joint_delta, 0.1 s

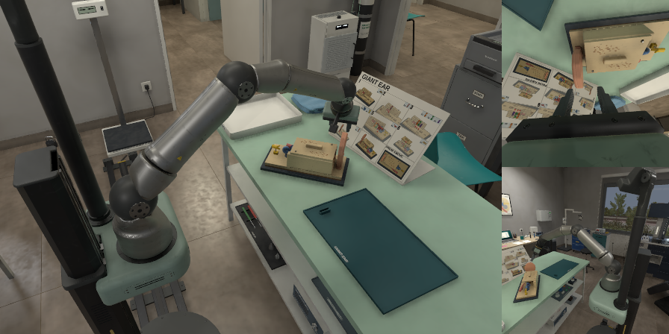R joints -4 46 0 68 28 46 123, 762 127 230, 35 36 -86, -71 70 0, 45. Torso joints 572. Base. Camera 48 -720 920, 31 71 -63, 91 -42 -2

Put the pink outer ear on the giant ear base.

R510428508605510473477500 B500500500
